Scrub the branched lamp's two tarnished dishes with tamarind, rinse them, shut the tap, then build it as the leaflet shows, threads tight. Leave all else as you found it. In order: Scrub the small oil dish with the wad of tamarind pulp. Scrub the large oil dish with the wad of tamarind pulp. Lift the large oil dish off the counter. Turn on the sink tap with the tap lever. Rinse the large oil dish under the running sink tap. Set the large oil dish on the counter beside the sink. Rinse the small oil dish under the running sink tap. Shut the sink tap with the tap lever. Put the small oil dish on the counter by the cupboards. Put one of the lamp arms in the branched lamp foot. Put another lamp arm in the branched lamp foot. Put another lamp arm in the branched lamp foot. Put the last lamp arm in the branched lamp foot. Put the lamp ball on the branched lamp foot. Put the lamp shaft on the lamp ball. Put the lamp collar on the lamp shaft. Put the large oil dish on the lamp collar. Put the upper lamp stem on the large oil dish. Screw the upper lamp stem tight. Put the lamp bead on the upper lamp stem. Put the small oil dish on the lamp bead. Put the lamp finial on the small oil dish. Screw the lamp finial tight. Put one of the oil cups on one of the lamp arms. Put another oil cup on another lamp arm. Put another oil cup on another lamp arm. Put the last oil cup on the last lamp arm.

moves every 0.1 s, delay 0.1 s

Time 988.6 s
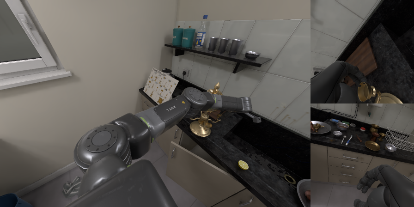C538 R620614091490594532595500530019t515530624i523564625m507564625r490540566l478539559e537556103 L609629379472594521436498423034t515478625i524430626m506428625r490457556l478458551e531565333 E557538

Lt500501500i500499500m500499500
Lt500501500
Lt500502500i500498500m500498500
L500500501t500502500i500497500m500497500
Lt500505500i500494500m500495500r500500501l500500501
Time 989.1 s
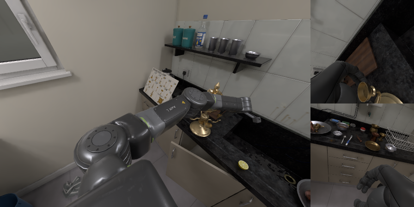C538 R620614091490594532595500530019t515530624i523564625m507564625r490540566l478539559e537556103 L609629379472594521437498423038t514481625i524428626m506427625r490457556l478458551e531565333 E557538

Lt500503500m500497500r500500503l500502504
Lr500501503l501503504
Lr500502507l501501503
Lr500501504l501500502
Lr500500504l500500502
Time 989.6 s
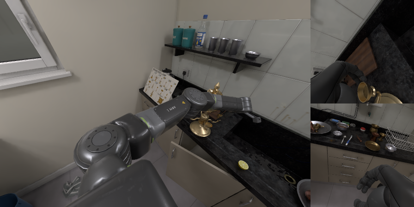C538 R620614091490594532595500530019t515530624i523564625m507564625r490540566l478539559e537556103 L609629379472594521437498423046t514484625i524423626m506423625r490459562l478460555e531565333 E557538

Lr500500502
Lr500500502l500500502
Lr500500502
Ll501500502
L499494500r500501501
L499483500
L498470496501502498500l500500501
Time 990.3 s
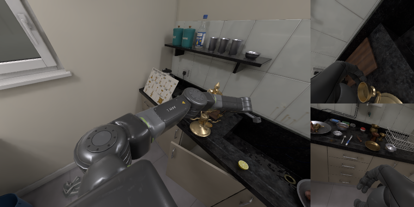C538 R620614091490594532595500530019t515530624i523564625m507564625r490540566l478539559e537556103 L609628378472594521437498423046t514484625i524422626m506423625r490460566l479461559e531564334 E557538

L494464488501506495500
L489462479502509492500
L485461472502512489500e460470532
L484460467501514488500e457472528
L483459466501515487500e459474523
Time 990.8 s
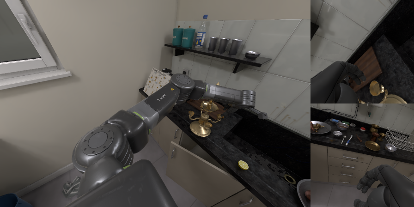C538 R620613091490594532595500530019t515530624i523564625m507564625r490540566l478539559e537556103 L606610370486595527427509432046t514484625i524422626m506423625r490460566l478461559e514550348 E557538

L484459466500515487500
L484460466500516487500
L485460466499516488500
L484461467499516488500
L485460467498515487500
